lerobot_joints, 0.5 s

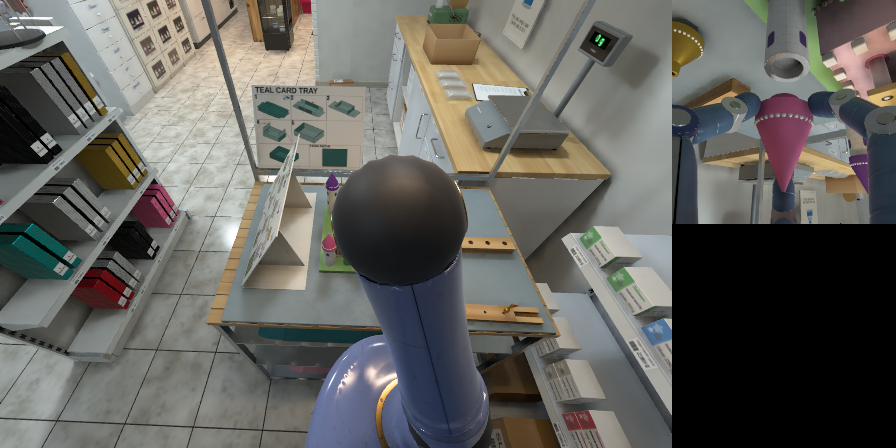R joints -64 22 -61 134 -14 12 -3, 476 -31 157, 42 -32 -85, 86 44 26, 40, tips 0 -28 146, 25 14 146, -24 13 146. Torso joints 586. Base. Camera 17 154 756, 64 2 -77, 3 -100 0
{"j1.pos": -63.7, "j2.pos": 21.8, "j3.pos": -61.5, "j4.pos": 134.4, "j5.pos": -13.6, "j6.pos": 11.7, "j7.pos": -2.5, "grip.pos": 28, "thumb_x.pos": 0.0, "thumb_y.pos": -28.2, "thumb_z.pos": 145.8, "index_x.pos": 24.6, "index_y.pos": 14.4, "index_z.pos": 146.0, "middle_x.pos": -24.1, "middle_y.pos": 13.4, "middle_z.pos": 146.2, "t1.pos": 586.4, "forward.pos": 0.0, "left.pos": 0.0, "turn_left.pos": 0.0}

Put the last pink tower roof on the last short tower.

{"j1.pos": -62.1, "j2.pos": 23.2, "j3.pos": -58.9, "j4.pos": 134.9, "j5.pos": -12.5, "j6.pos": 10.4, "j7.pos": -2.0, "grip.pos": 18, "thumb_x.pos": 0.0, "thumb_y.pos": -18.5, "thumb_z.pos": 142.5, "index_x.pos": 12.5, "index_y.pos": 6.6, "index_z.pos": 140.8, "middle_x.pos": -13.7, "middle_y.pos": 7.3, "middle_z.pos": 142.6, "t1.pos": 586.4, "forward.pos": 0.0, "left.pos": 0.1, "turn_left.pos": 0.0}
